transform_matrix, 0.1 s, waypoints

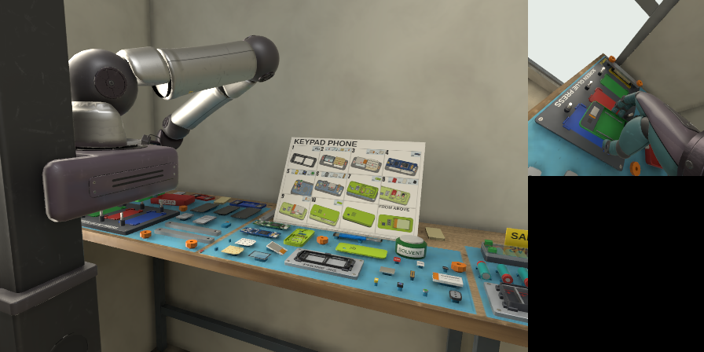R 436 260 894, 0 0 -100, 0 100 0, 53, tips 16 12 124, 24 80 126, 6 80 125, -11 42 57, -22 42 52. Base. Camera -372 -486 1130, 91 39 -17, 39 -92 2
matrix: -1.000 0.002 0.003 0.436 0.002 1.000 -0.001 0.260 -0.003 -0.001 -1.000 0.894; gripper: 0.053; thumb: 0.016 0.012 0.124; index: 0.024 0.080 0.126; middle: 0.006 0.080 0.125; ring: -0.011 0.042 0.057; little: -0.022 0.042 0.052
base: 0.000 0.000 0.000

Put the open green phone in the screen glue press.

matrix: -1.000 0.002 0.003 0.436 0.002 1.000 0.000 0.260 -0.003 0.000 -1.000 0.895; gripper: 0.038; thumb: 0.016 0.021 0.124; index: 0.024 0.076 0.125; middle: 0.006 0.076 0.124; ring: -0.010 0.042 0.057; little: -0.021 0.041 0.053
base: 0.007 0.043 -0.014
